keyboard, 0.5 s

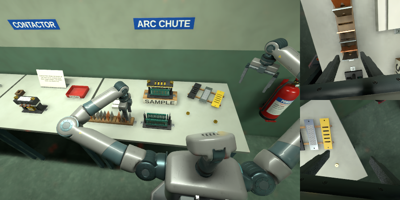R 612 646 696, 0 100 0, 73 0 -68, 128. L -202 834 640, 0 100 0, 14 0 99, 66. Base. Camera 923, -4 73 68, 100 6 0

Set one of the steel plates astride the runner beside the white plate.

L> x23
